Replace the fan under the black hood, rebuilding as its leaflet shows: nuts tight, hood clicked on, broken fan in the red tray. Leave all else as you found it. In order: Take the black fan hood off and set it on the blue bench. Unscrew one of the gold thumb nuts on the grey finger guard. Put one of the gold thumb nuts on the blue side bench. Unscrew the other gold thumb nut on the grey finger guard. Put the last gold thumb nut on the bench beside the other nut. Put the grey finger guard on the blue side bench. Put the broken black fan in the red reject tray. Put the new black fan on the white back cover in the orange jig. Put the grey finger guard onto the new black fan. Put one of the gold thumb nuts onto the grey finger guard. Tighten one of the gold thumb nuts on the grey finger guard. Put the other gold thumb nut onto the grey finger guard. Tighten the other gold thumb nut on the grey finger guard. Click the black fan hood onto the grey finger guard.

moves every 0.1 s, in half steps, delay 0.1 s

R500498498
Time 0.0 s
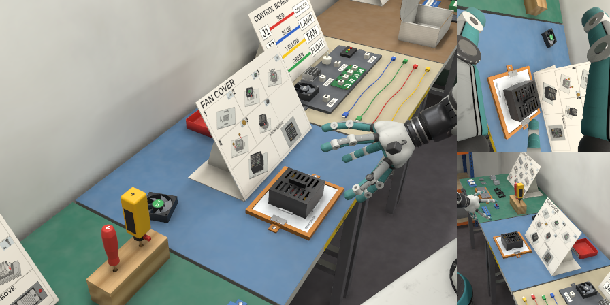C536 R562665465416554505501494600158t500410647i585472647m553573647r447573647l415472647e608546408

Ri502499499l498499499
Ri510497495l490497495
Ri519494489l481494489
Ri518494489l482494489
Ri516495489l484495489
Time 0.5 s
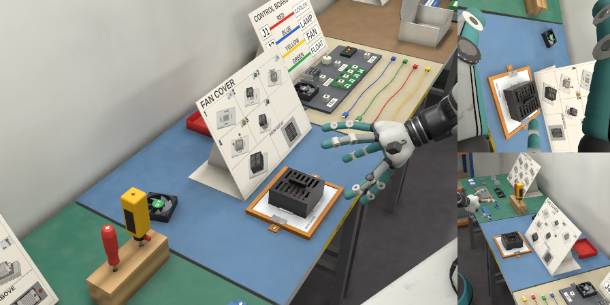C536 R561665465416554505501494600158t500410647i598468640m553573647r447573647l402468640e608546408

Ri511496491l489496491
Ri507498494l493498494
hold
hold
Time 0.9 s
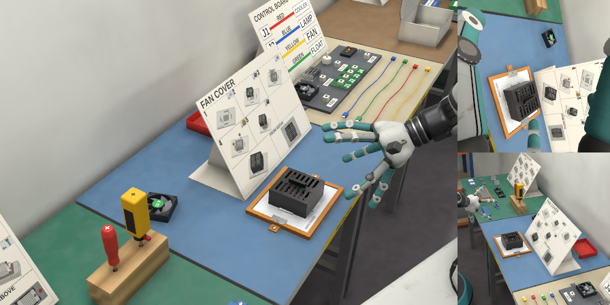C536 R561665465416554505501494600158t500410647i612464630m553573647r447573647l388464630e608546408

R502506500
R502518500e502520502
R500532498e499534496
R500534498e499538494
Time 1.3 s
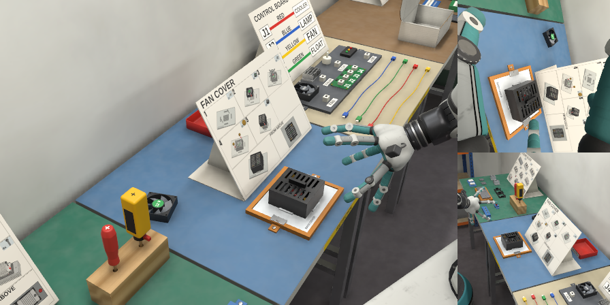C536 R562669466416554505501494600158t500410647i612464629m553573647r447573647l388464629e608547409

R500526498e501530496
hold
hold
hold
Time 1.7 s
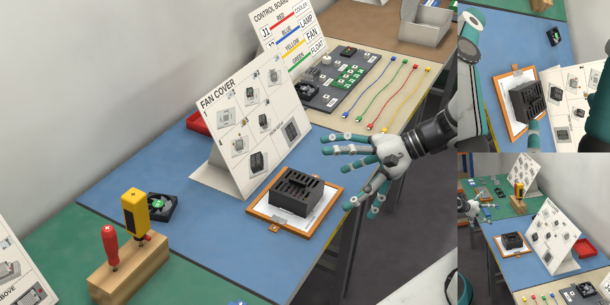C536 R562673465416554505501494600158t500410647i612464629m553573647r447573647l388464629e608553408

hold
hold
R500506498495500495500t500504500m498497500r502497500
R501514496488500489500t500507500m496494500r504494500
R501522496481498484500t500509500m495492500r505492500
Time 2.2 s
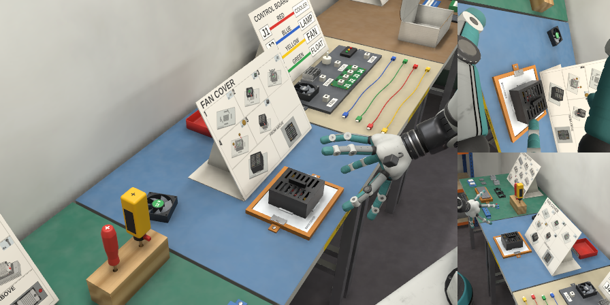C536 R562674465417556503501497600158t500413647i612464629m551571647r449571647l388464629e607553409

R500528498478500479500t500510500m494492500r506492500
R502530500477502476500t500509500m494492500r506492500
R503530503477502474500t500507500m494492500r506492500
R504530509480504471500t500505500m494491500r506491500
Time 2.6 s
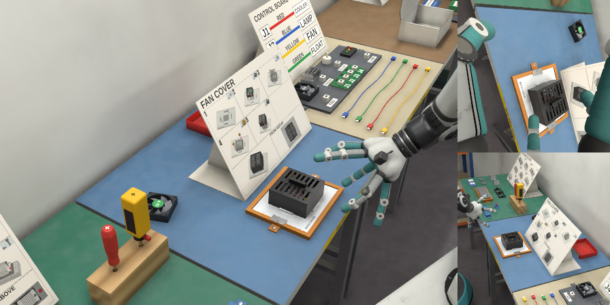C536 R562680465426567494502511599136t500424647i612464629m545562647r455562647l388464629e605554411

R505530513484506470500t500505500m494491500r506491500
R507528516487508468500t500506500m493491500r507491500
R508524520489510469500t500507500m493491500r507491500
R506522528492512470500t500508500m493491500r507491500
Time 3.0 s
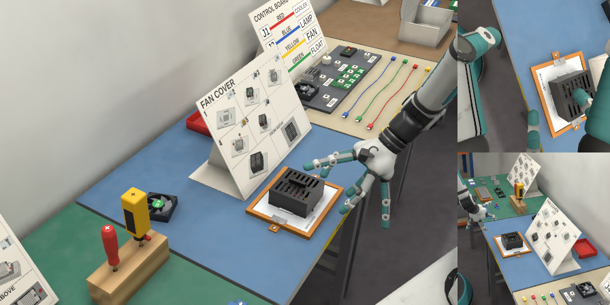C536 R563687467442580486510524597114t500431647i612464629m537551647r463551647l388464629e602556414

R503520531496514470500t500508500m493491500r507491500
R500516535500514471500t500508500m493491500r507491500
R500512535502514474500t500508500m493491500r507491500
R498510536505514477500t500509500m493491500r507491500
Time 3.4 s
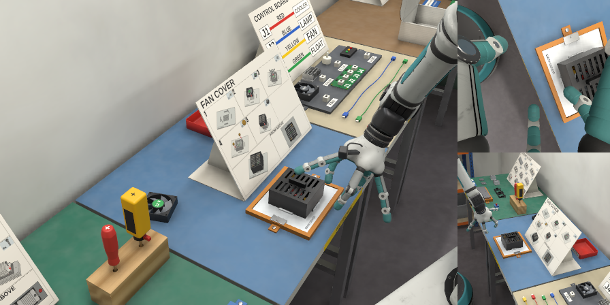C536 R565693475460591488525524594089t500441647i612464629m529540647r471540647l388464629e598558417

R494506538509514479500t500510500m493490500r507490500
R492504537510514484500t500510500m493490500r507490500
R489502539509514486500t500511499m493490499r507490499
R488500536509514488500t500511499m493490499r507491499
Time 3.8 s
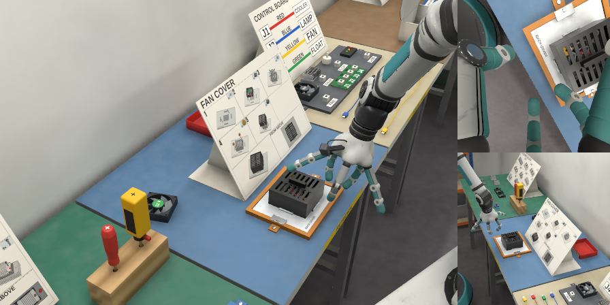C536 R564695483474597496539515591063t500453647i612464629m521529647r479529647l388464629e594559419

R486498536511512488500t500511500m497495500r503495500
R484496535512512490500t500511500m497496500r503496500
R482494535512512492500t500511500m498497500r502496500
R482494533511510494500t500511500m498497500r502497500
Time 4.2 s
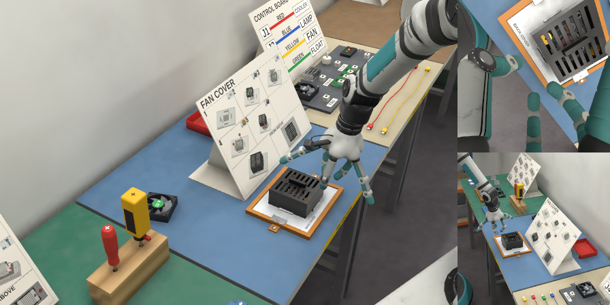C536 R561695492483598505548504587040t500467647i612464629m515521647r485521647l388464629e591560420

R480492533513510497500t500507497i499500501m495493497r505493497l501500501
R479492532513510497500t500501500i501500500m499499500r501499500l499500500
R477490532513510497500t500501500
R475490529513508499500t500507498i498501502m497496498r503496498l502501502
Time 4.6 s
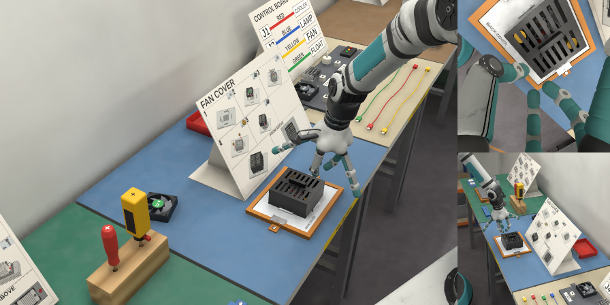C536 R556694500488598515555494583025t500477645i613463629m511516645r489515645l387463629e588561421

R472490525512506503500t500518491i496501504m491487492r509487492l504501504
R453490508505498513500t500499502i501499499m501502501r499502501l499499499
R436490492497490522500t500493504i503499497l497499497
R455492490497492516500
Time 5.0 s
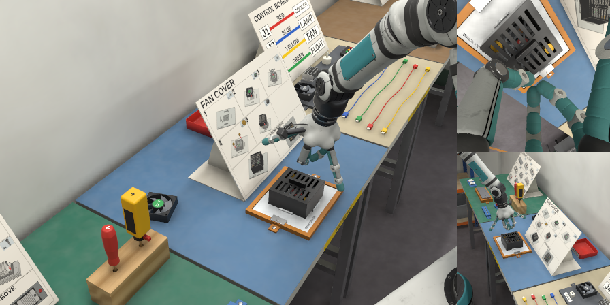C536 R546691505483596521558492581015t500484644i611464631m509512644r491512644l389464631e585563422

hold
Ri502499498l498499498
hold
hold
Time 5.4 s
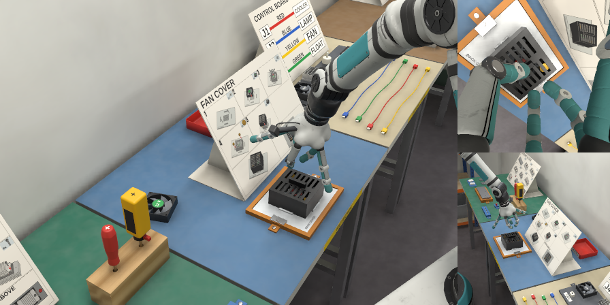C536 R542691504478595520556496583027t500478646i612464630m512518647r487518647l388464630e584563422

Ri501500499
hold
R502498498
hold
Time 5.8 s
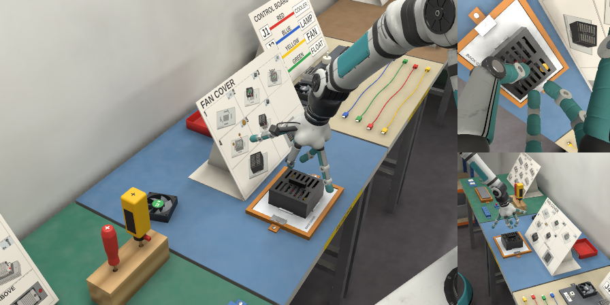C536 R542691504478595520556496583028t500478646i612464630m512518647r487518647l387463629e584563422

hold
R510526502
R518554504500498500500
R517566506500496500500
R513564505
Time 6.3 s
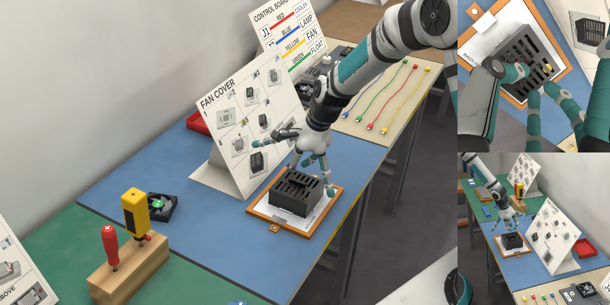C536 R544697505478596519555496583028t500478646i612464631m512518647r487518647l387463629e584565425

R508552500
R502536498
R502516498
R502504498
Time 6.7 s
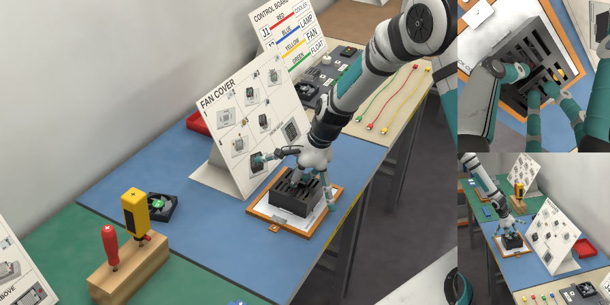C536 R545709506477595519554496584027t500478646i611464631m512518647r488518647l387463629e582571432

hold
R500500498
hold
Rr499501500
Rt500503500m498497500r501497500
Rt500505500m497495500r502496500
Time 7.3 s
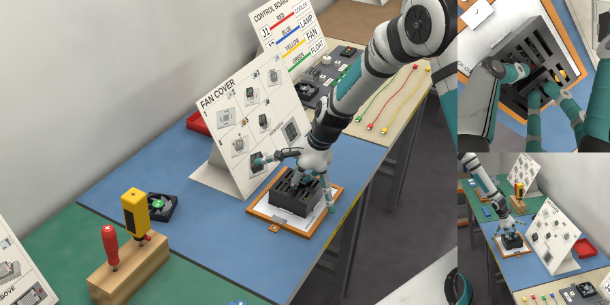C536 R545709506478595520554496584027t500478646i611464631m512518647r488518646l387463629e582571432

R500500498
Rt500505500m497495500r503496500
Rt500505500m497495500r503496500
Rt500505500m496495500r503496500
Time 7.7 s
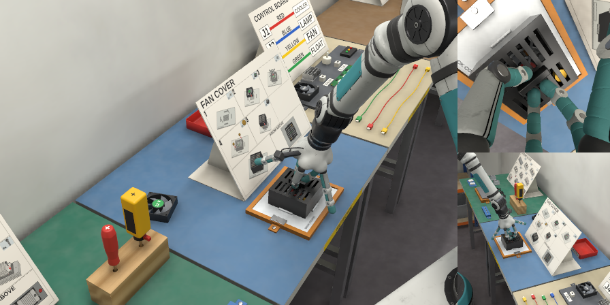C536 R545709506478595520554495584017t500484647i611464631m509512647r490515647l387463629e582571432

Rt500505500m496495499r503495499
Rt500500499m498498499r504495499
Rm499499499r504495500
Rt500502499m499497498r500499499
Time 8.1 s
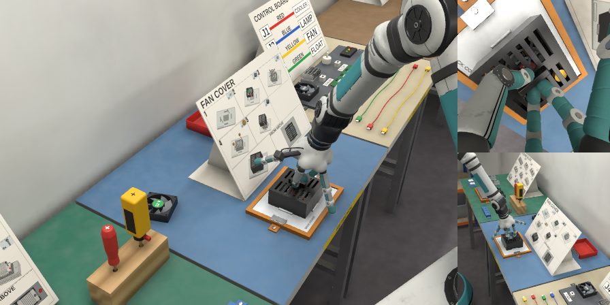C536 R545709506478595520554495584010t500486646i611464631m507510648r493510647l387463629e582571432

Rt500515492i499500500m492488492r506492493l502501502
Rt500526483i497501503m485479483r512483485l505502504
Rt500532475i495502505m481473476r517477479l507502506
R500498498i494502504l506502505
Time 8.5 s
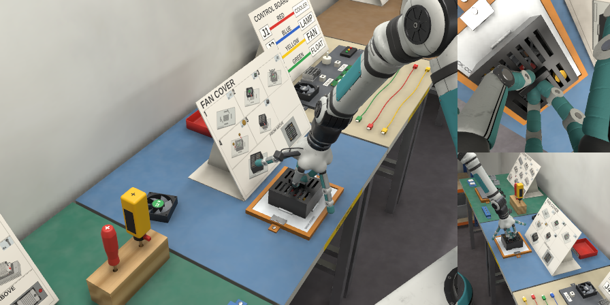C536 R545710506478595520554496584006t500490646i608465634m506509647r493510646l391464632e582571432

R500490498t500526481i494502505m485477481r514480484l506502505
R500476498t500521485i494502504m488480484r511483487l506502505
R502454498t500523484i494502504m487478483r512482486l506502504
R502434498t500522485i497501502m488479484r512483487l506502504
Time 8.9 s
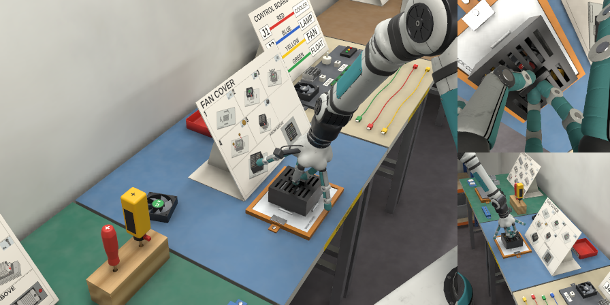C536 R545707505477595519554496584006t500490646i601468640m505509647r493509646l397467638e582570431

R517436524t500523483m487478482r512482485l505502503
R541462562t500526480m485476480r514480483l506502503
R560488591t500529477m484474477r515478480l505502503
R568502601t500530476m483473476r516477479l505502503
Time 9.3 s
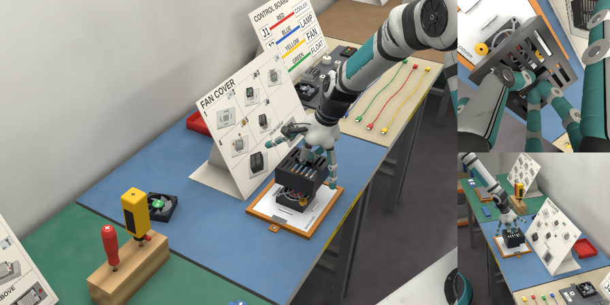C536 R553696517477595519554496584005t500490646i597469642m505509647r494509646l405469643e588569431

R568506599l505502502
R565508594l503501501
R561512587l502501501
R554518578
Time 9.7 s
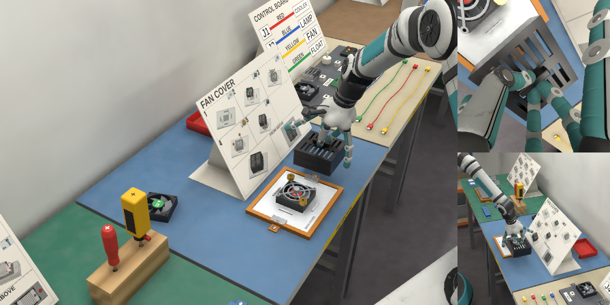C536 R566698536477596519554496584005t500490646i597469642m505509647r494509646l410471645e592577441

R547524566
R537530553
R525534536
R514536520
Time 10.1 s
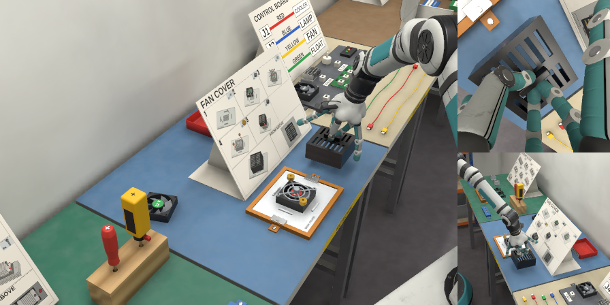C536 R575705550477596519554496584005t500490646i597469642m505509647r494509646l410471645e597590451

R505534507
R502526500
R501516496
hold
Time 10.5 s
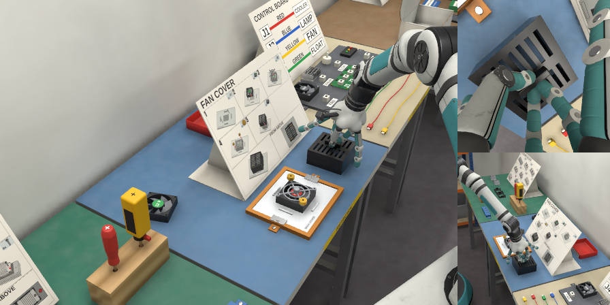C536 R577712552477595519554496584005t500490646i597469642m505509647r494509646l410471645e597597454

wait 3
Rt500516490i501499499m491485490r509488491
Rt500499500i501500500m500499500r500499500
R500496498m500501500r500501500
Ri501500499m500500499r500500499
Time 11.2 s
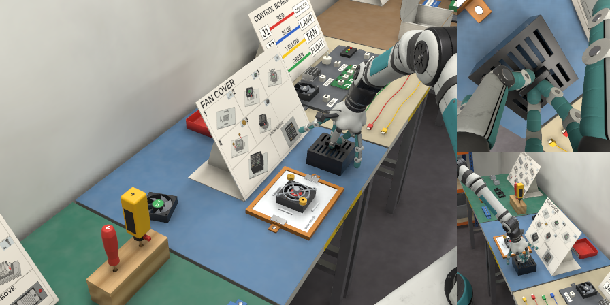C536 R577712552477595519554496584009t500487647i596469642m506510648r493510647l410471645e597597454

Rt500500499m500500499r500500499
Rt500500499m501501499r500501499l498499499
Rt500496500i503499499m503503500r498503500l497499499
Rt500491500i508497494m506507500r495506501l488496493
Rt500489500i510496492m507508500r494508501l485495490
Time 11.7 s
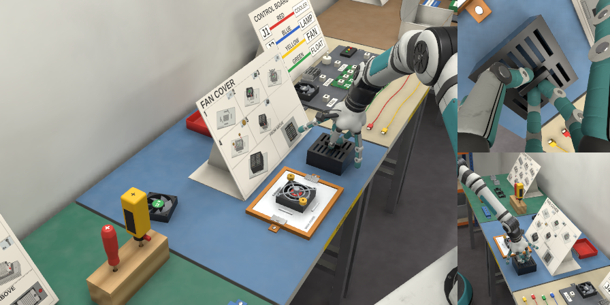C536 R576712552477595519554496584014t500485646i599468641m508513647r491513646l408470644e597597454

R500494498t500493500i506498496l485495489
R500478498i511496490l488496491
R500462498i508497493l492497494
R498458498i507498494
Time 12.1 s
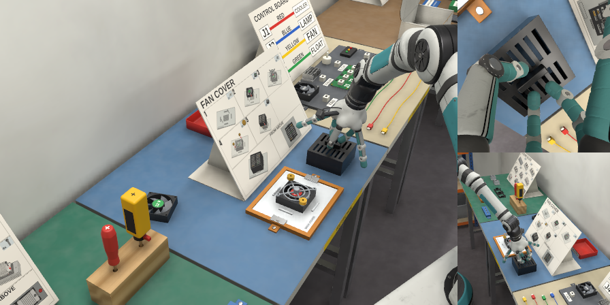C536 R577709552477595520554496584032t500476646i607465634m514520647r486519647l390465632e597596454

R498466498
R500478498l498499498
hold
hold
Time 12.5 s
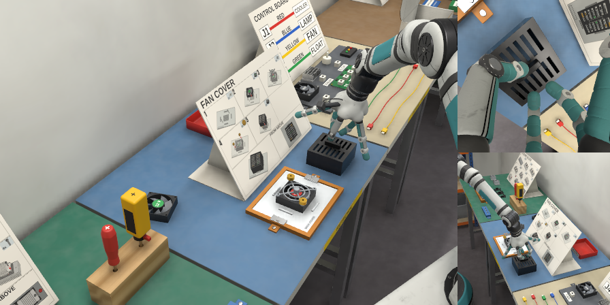C536 R576703552477595520554496584033t500476646i613464629m514520647r486520647l388464630e597592452

Rl499500499
hold
hold
R498498498
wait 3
R500496498t500497502i499500501m502503501r498503501l502500501
Rt500481506i493502506m511515505r489515505l508502507
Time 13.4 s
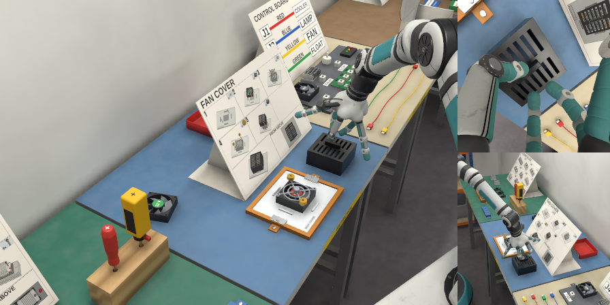C536 R576703552477595519554496584033t500476646i613464629m514520647r486520647l387463629e597592452

Rt500461506i483505512m525534505r475534505l517505512
Rt500448500i477507515m532545500r467545500l523508515
Rt500456495i480507511m528538495r472538495l520507512
Rt500471494i488504506l512504506
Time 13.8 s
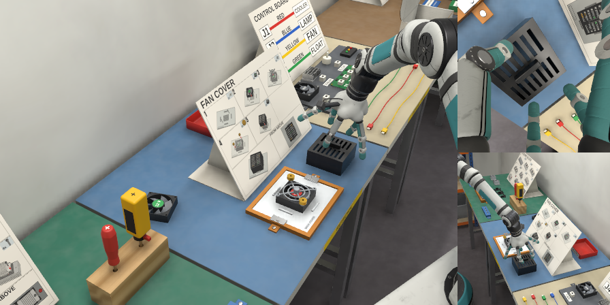C536 R576703552477595519554496584127t500429652i594469643m542558652r458558652l406469643e597592452

Rt500487496
Rm502503498
hold
R498498491500504500500t500505500i496501500m498498499r501498499l503501500
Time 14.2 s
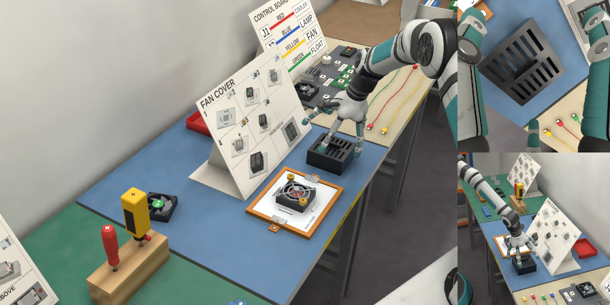C536 R576703552477595519554496584158t500409647i586472647m553572647r448572647l415472647e597592452

R492500482500514498500t500509500i493502500m496495500r504495500l506502500
R486500472501522496500t500511500i491503500m495493500r505493500l509503500
R484500464503526497500t500510500i491503500m494492500r506492500l510503500
R482500461502530498500t500508500i490503500m494492500r506492500l510503500
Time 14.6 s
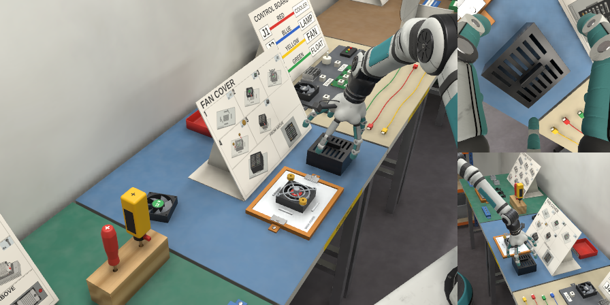C536 R574704548481596522564495577146t500420647i577475647m548566647r452566647l423475647e595586448

R480500459502532498500t500506500i490503500m494491500r506491500l510503500
R483500457504534501500t500505500i490504500m494491500r506491500l510503500
R481500457505534503500t500505500i490504500m494491500r506491500l510504500
R479502454503534505500t500506500i490504500m494491500r506492500l511504500
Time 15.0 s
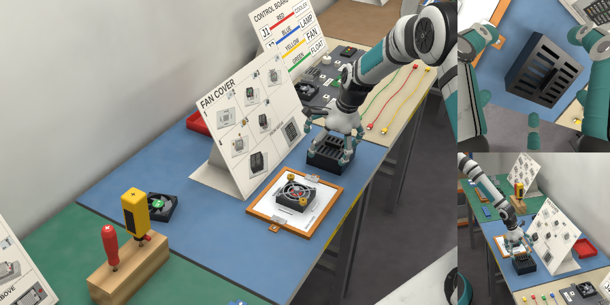C536 R570704539488595529581493558122t500429647i565479647m540555647r460555647l435479647e591579442

R478502452502536509500t500507500i489503500m493491500r507491500l511504500
R478502450500540510500t500508500i489503500m493491500r507491500l511503500
R475502445497542514500t500509500i489503500m493491500r507491500l511503500
R476502443497544516500t500509500i489504500m493491500r506491500l511503500
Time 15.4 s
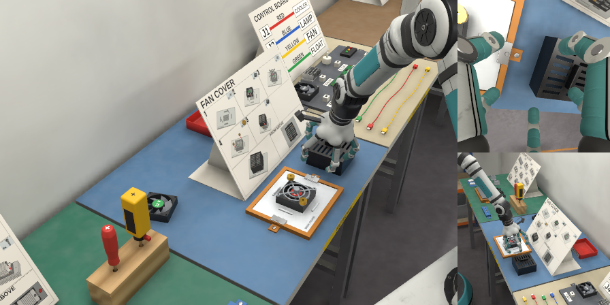C536 R565705529491594533595498532099t500437647i552483647m532544647r468544647l448483647e588574437

R476502443497544516500t500508500i489504500m493491500r507491500l511504500
R474502443495540513500t500509500i489504500m493491500r507491500l511504500
R474504443493532511500t500510500i489503500m493490500r507490500l511504500
R475504445492528510500t500511500i489503500m493490500r507490500l511504500
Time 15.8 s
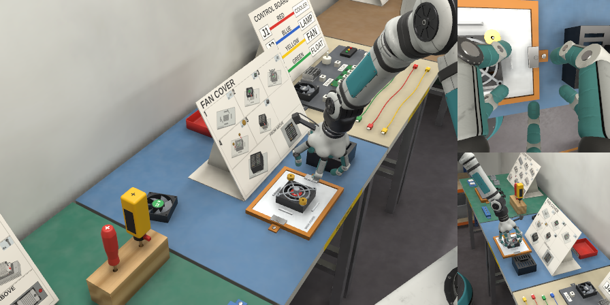C536 R560706518491594534600508504077t500447647i541487647m525535647r475535647l460487647e585570432

R478502450488528510500t500511500i489504500m493490500r507490500l511504500
R478502452484528507500t500511499i489504499r507491499
R479504454480526506500t500510499i494502499m496495499r504495499l506502499
R480504459478528505500t500511500i495501500m497496500r503496500l505501500
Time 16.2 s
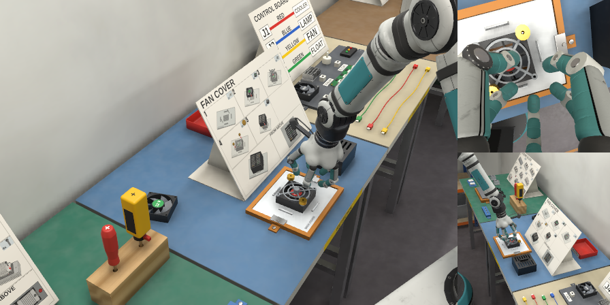C536 R554707507491596527597514481049t500461647i528491647m517524647r483524647l472491647e583568429

R483504466479530503500t500511500m498497500r501498500l503501500
R487504468481530502500t500503498i493502497m496493497r504494497l507502497
R488506471482530500500t500512494i480507489m488483489r512483489l520507489
R491506475482532498500t500502500i501500500m501501500r500501500l499500500
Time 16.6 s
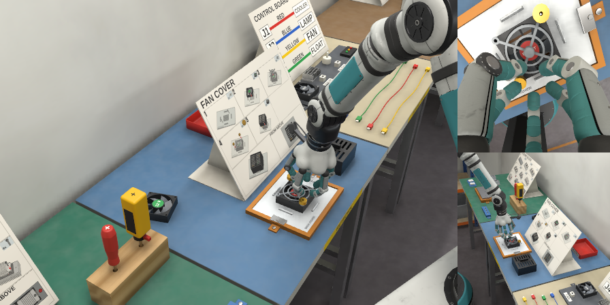C536 R549708497494599513588512455030t500473645i520493645m513517645r487517645l479493645e580569429

R492508482482536496500t500504499i496501498m497497498r502497498l504501498
R494510489486536497500t500510496i488504493m492490493r507490493l512504493
R497512493492532498500t500517491i478507485m486481485r513481485l522507485
R501514496495526497500t500493504i511496506m507509506r493509506l489496506
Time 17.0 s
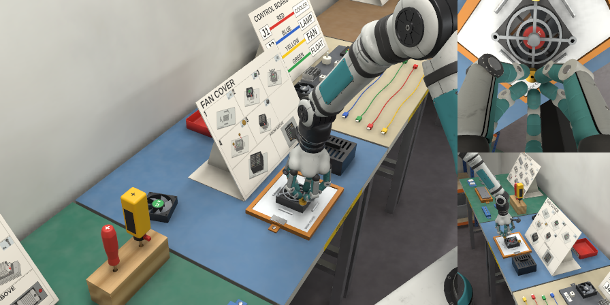C536 R548711494498600502573503432008t500484641i509496639m506508640r494508640l491496639e577572431

R500516498497520497500t500490506m509513507l484496508
R500518500498516498500i515497507
R502514498500512500500
R502508498500508500500
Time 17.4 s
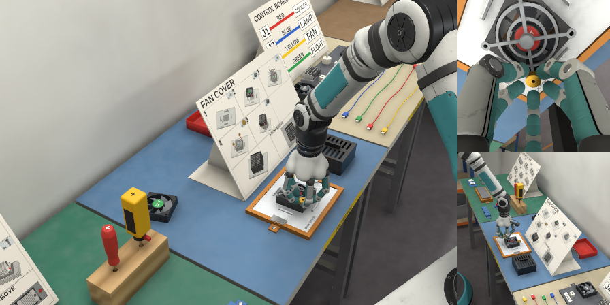C536 R547714493500600500563500422029t500476646i520493646m513518646r487518646l480493646e576574433

R502504498r500501500
hold
hold
hold
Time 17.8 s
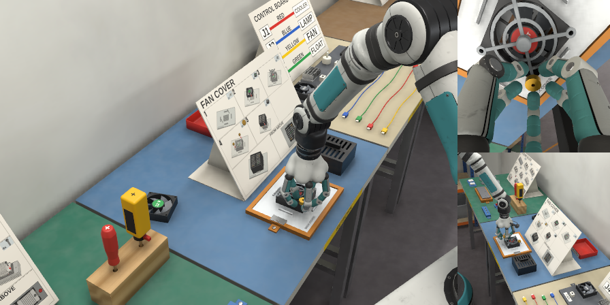C536 R547716493500600500560500420033t500476647i523493647m514520646r486520647l477492646e576575434

hold
hold
R504498501
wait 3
R498500498500498500500t500503500i497501500m498498500r502497500l502501500
R497500497500496500500t500507500i494502500m496495500r504494500l506502500
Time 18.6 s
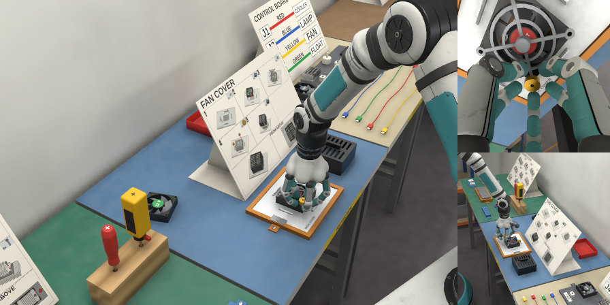C536 R548716494500600500560500420033t500476647i523493647m514520646r486520647l477492646e576575434

R498500498500492500500t500507500i493502500m494492500r503496500l509503500
R501500496500482500500m497496500r503495500l504502500
R501500494500448500500t500507499i495502500m497495500r503495500l505502500
R501500494500414500500t500506497i494502496m496494496r505494496l506502496
